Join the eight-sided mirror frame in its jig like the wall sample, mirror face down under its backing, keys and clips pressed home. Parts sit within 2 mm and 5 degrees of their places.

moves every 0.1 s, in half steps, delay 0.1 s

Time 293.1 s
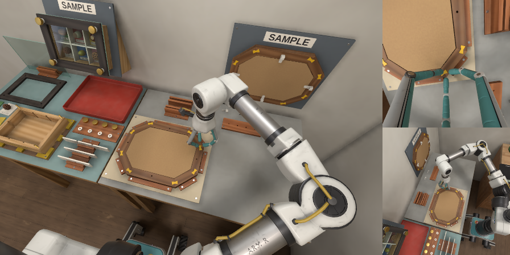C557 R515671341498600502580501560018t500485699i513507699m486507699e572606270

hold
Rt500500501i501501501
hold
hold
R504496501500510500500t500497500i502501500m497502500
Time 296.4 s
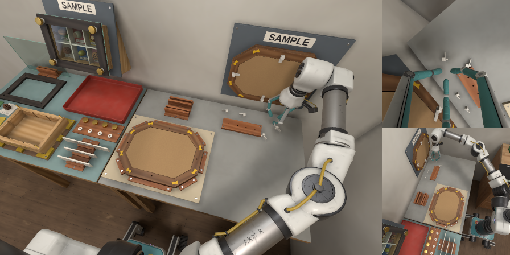C557 R599668371504599515402506482027t500481700i517510700m483510699e570608274

hold
hold
R498498499
hold
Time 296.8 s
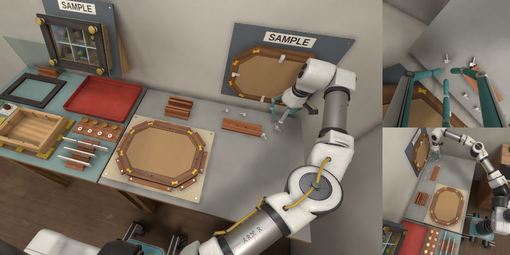C557 R602669372505599516400506492027t500481700i517510700m483510699e570608275

R497498497500500500500
hold
hold
hold
R494498498
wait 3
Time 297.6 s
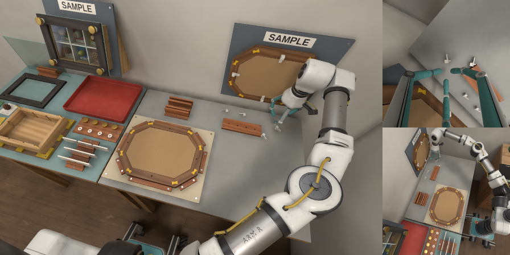C557 R601670372504599516400506492027t500481700i517510700m483510699e570608275

R517502486486488501500
R532508475475476505500
R531520476475476505500
R514530483
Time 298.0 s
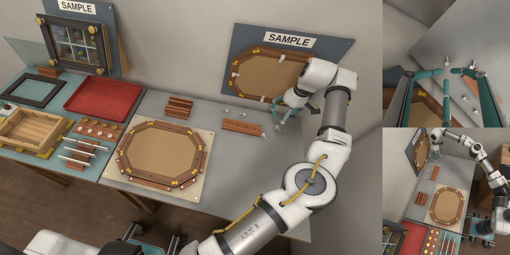C557 R604670370503599510401504487027t500481700i517510700m483510699e567609279

R503542490
R498552493
R497554495
R495544496
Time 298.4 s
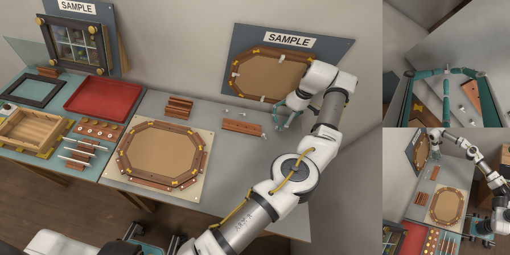C557 R606676368501600504402501481027t500481700i517510700m483510699e565613284

R495526496
hold
hold
hold
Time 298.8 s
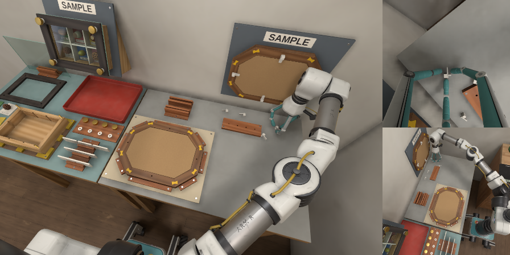C557 R606683368501600504402502480027t500481700i517510700m483510699e567615283

Rt500503500i497498500m502499500
Rt500506500i496497500m504498500
hold
R497498497t500506500i496498500m504498500
Rt500506500i496498500m504498500
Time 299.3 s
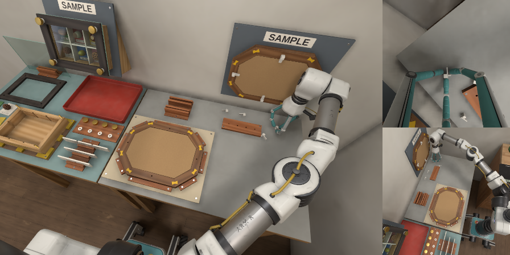C557 R606683368501600504402502481018t500486700i514508699m486508699e567616283

Rt500506500i496498500m504498500
Rt500501499i496498500m499500500
Rt500504498i496497498m504497498
Rt500508496i491495496m510493496
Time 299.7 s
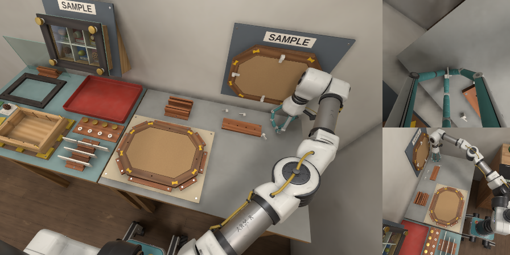C557 R606683368501600504402502481013t500489700i512507700m488508700e567616283

Rt500510497i491494496m512492496
Rt500506498i494497498m508495497
hold
Rm507494497
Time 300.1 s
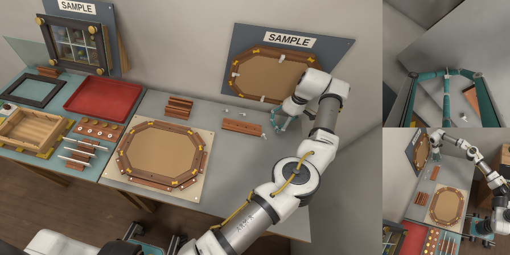C557 R606683368501600504402502481011t500490699i510506699m488508699e567616283

hold
hold
R487484491500508500500
R472470484500518500500
R444450470500536500500e519460456
